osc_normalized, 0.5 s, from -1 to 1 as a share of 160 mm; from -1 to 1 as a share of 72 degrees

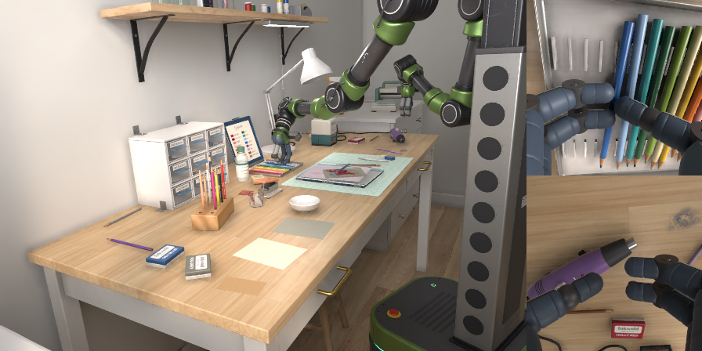R 463 -399 872, 0 0 -100, -35 94 0, 17, tips 0 -18 130, 12 17 131, -12 16 131. L 637 213 747, -5 11 -99, -33 94 12, 0, tips 0 9 129, 12 -9 130, -12 -6 128. Base. Camera -597 1280 1188, 75 -59 -28, -63 -77 -6

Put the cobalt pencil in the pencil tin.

[0.000, 0.000, 0.000, 0.000, 0.000, 0.000, 0.72, 0.000, 0.000, 0.000, 0.000, 0.000, 0.000, 0.000, 0.000, 0.000, 0.000, 0.000, 0.000, 0.000, 0.000, 0.000, 0.78, 0.000, 0.025, 0.001, 0.000, -0.021, -0.001, 0.000, -0.041, 0.004, 0.000, 0.000, 0.000]
